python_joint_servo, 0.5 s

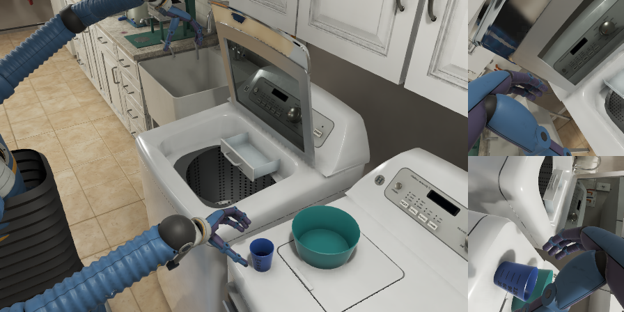R joints 115 107 -98 109 105 -44 -81, 574 -770 1026, 67 -37 -64, 50 87 2, 106, tips 15 -19 141, 23 101 142, 6 102 142, -10 102 137. L joints 118 22 -79 85 77 -94 62, 777 -18 1289, 0 0 -100, -100 0 0, 116, tips 15 27 139, 23 -111 142, 6 -111 142, -11 -111 137. Torso joints 289. Camera 159 -1416 1848, 42 70 -58, 86 -52 0
right.servo_j([2.014, 1.876, -1.716, 1.901, 1.826, -0.767, -1.419])
right.gripper.move(0.106)
right.move_thumb(0.015, -0.019, 0.141)
right.move_index(0.023, 0.101, 0.142)
right.move_middle(0.006, 0.102, 0.142)
right.move_ring(-0.010, 0.102, 0.137)
left.servo_j([2.066, 0.376, -1.379, 1.479, 1.336, -1.647, 1.074])
left.gripper.move(0.116)
left.move_thumb(0.015, 0.027, 0.139)
left.move_index(0.023, -0.111, 0.142)
left.move_middle(0.006, -0.111, 0.142)
left.move_ring(-0.011, -0.111, 0.137)
torso.move(0.289)

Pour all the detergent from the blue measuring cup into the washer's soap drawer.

right.servo_j([2.016, 1.809, -1.808, 1.799, 1.879, -0.689, -1.509])
right.gripper.move(0.081)
right.move_thumb(0.015, -0.007, 0.141)
right.move_index(0.023, 0.089, 0.142)
right.move_middle(0.006, 0.087, 0.142)
right.move_ring(-0.010, 0.088, 0.137)
left.servo_j([2.069, 0.377, -1.377, 1.480, 1.337, -1.649, 1.074])
torso.move(0.287)
